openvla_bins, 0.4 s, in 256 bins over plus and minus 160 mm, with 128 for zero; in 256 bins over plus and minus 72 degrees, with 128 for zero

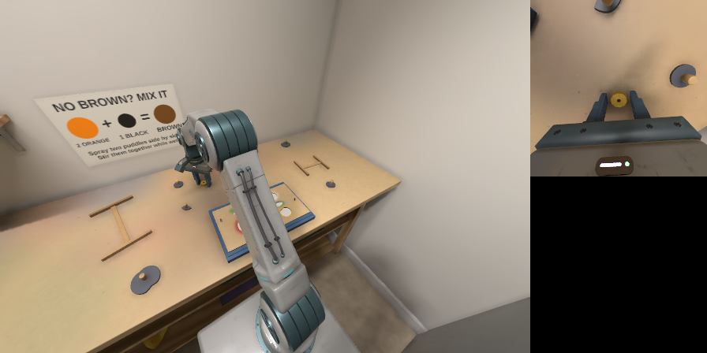R -265 28 766, -1 76 65, -96 -18 20, 40. Base. Head -31 40. Camera 533, 0 -76 -65

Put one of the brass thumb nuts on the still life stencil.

128 129 129 128 128 128 1 128 128 128 128 128
